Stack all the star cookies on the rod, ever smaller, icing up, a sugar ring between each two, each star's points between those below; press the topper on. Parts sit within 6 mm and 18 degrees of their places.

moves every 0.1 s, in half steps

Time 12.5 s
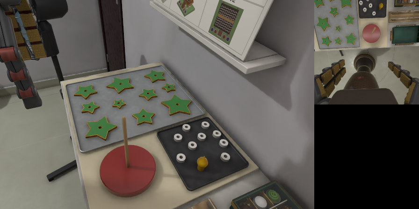C541 R453547320500600500541500409132e369419297

R499498497
R499502497
R498514499e506518502
R498530499e504536501
R496544499e506546502
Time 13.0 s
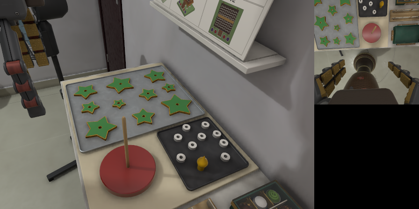C541 R453552320500600500541500409132e369422297

R499548497e510546502
R499546497e510544502
R499540497e506542502
R499536497e504542501
R496536499e504542501
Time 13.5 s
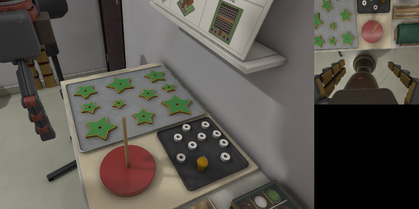C541 R453565320500600500541500409132e370434297

R498534499e504542501
R499526497e500540500
R499510497e500524500
hold
hold
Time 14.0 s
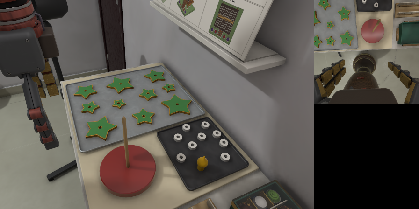C541 R453569320501600500541500409132e369441297

hold
hold
R508492507503500499460
R520482521505502498460
R538466539509504495460
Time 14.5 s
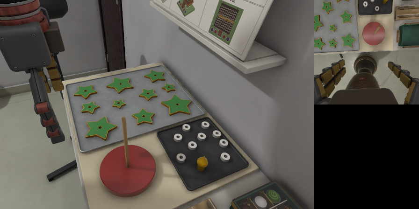C541 R456567323501600502540501408132e370441297

R553454556513506494500
R562448566516506493500
R565452569516506493460
R568462573516506493460
R571476574516506492460
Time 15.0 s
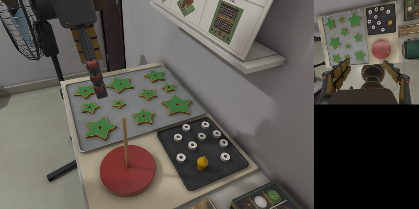C541 R474556342507599515535511407102e377442301

R573496577514504493460
R571514576514504493460
R568532573511504494460
R567542570511504494460
R565548569511504494462
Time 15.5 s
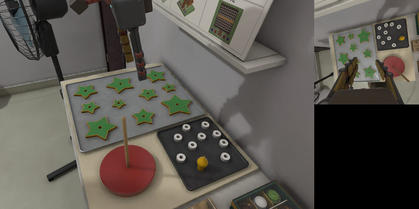C541 R493563363512596524532519407056e394450310

R566548567509504493500
R564548567509504493500
R561546563509504495500
R549536550509502495500
R535524536
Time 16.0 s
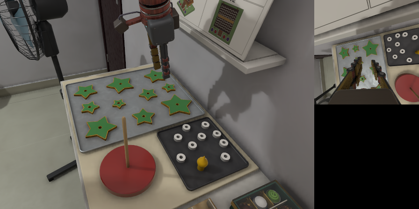C541 R509575379516594529530524408032e410462319

R520514519506502496500
R511506509
R506502502
hold
hold
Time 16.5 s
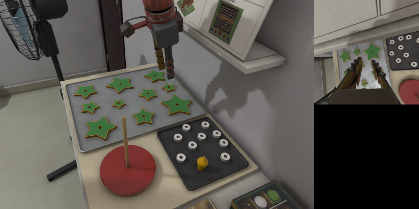C541 R511577382518593531530525408032e413465321

R499498497
hold
hold
R499496497
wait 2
R498494495
hold
R498494495
hold
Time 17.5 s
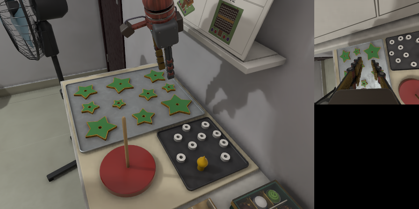C541 R511577382518593531530525408032e413465321

R499496497
R501502498
R504512500
R513532501
R524558505
